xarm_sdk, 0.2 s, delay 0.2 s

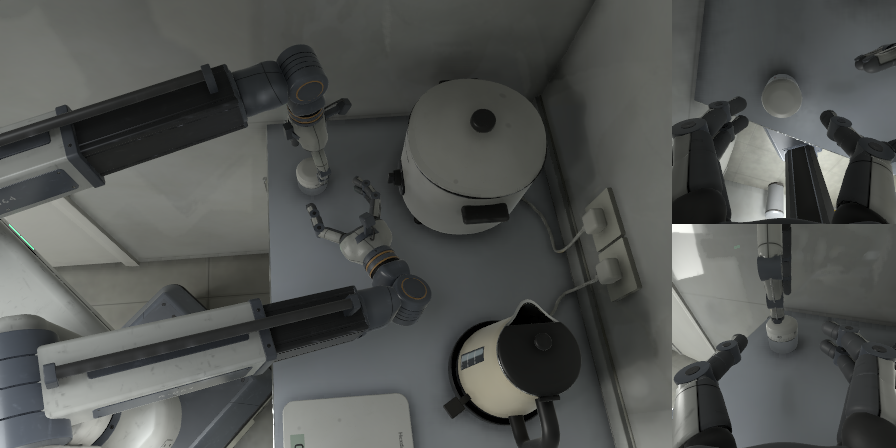R 577 -203 91, 34 92 -21, 94 -35 -1, 82, tips 0 -50 146, 12 49 147, -12 49 146. L 604 -115 109, 0 0 -100, -39 -92 0, 82, tips 0 50 146, 12 -49 147, -12 -49 147. Camera 256 -486 986, 29 26 -92, 65 -76 -1
right.set_servo_cartesian([576.9, -202.7, 91.5, -177.7, -77.9, 67.4])
right.set_gripper_position(552)
right.move_thumb(0.0, -50.3, 145.8)
right.move_index(11.5, 48.7, 146.7)
right.move_middle(-11.5, 48.8, 146.5)
left.set_servo_cartesian([604.0, -115.2, 108.6, 179.8, -0.2, -22.9])
left.set_gripper_position(550)
left.move_thumb(0.0, 50.0, 145.6)
left.move_index(11.5, -48.7, 146.7)
left.move_middle(-11.5, -48.7, 146.7)

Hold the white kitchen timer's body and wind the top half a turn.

right.set_servo_cartesian([578.6, -184.2, 45.3, -178.7, -78.9, 69.7])
right.set_gripper_position(554)
right.move_thumb(0.0, -50.5, 145.8)
right.move_index(11.5, 48.6, 146.6)
right.move_middle(-11.5, 49.2, 146.5)
left.set_servo_cartesian([604.0, -114.8, 109.0, 179.8, -0.2, -22.9])
left.set_gripper_position(554)
left.move_thumb(0.0, 50.4, 145.5)
left.move_index(11.5, -49.1, 146.7)
left.move_middle(-11.5, -49.0, 146.7)
